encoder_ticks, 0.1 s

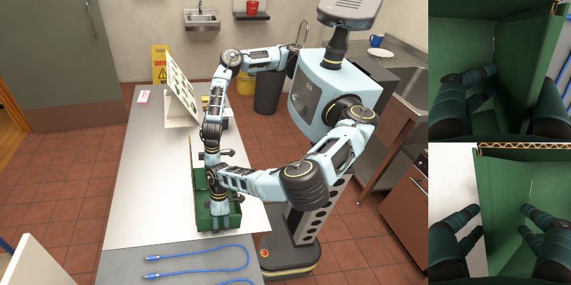R joints 92 1 -121 78 102 -54 -17, 449 57 48, 0 13 -99, 2 99 13, 56, tips 19 -35 131, 19 37 130, -19 37 131, -19 -31 131. L joints 89 42 -123 98 75 -72 -28, 449 271 18, 0 30 -95, -2 95 30, 3, tips 18 10 128, 19 -10 126, -19 -11 126, -19 8 129. Torso joints 778. Base. Camera 548 727 834, -11 -74 -66, -99 13 2
3097,2065,675,2934,3209,1439,1852,56,19,-35,131,19,37,130,-19,37,131,-19,-31,131,3061,2531,649,3159,2896,1231,1732,3,18,10,128,19,-10,126,-19,-11,126,-19,8,129,778,0,0,2048

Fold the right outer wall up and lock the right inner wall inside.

3083,1975,645,2838,3227,1357,1851,57,19,-36,131,19,37,131,-19,36,131,-19,-26,131,3052,2563,657,3156,2909,1271,1694,0,18,-4,120,19,11,115,-19,10,116,-19,-20,110,778,0,0,2048
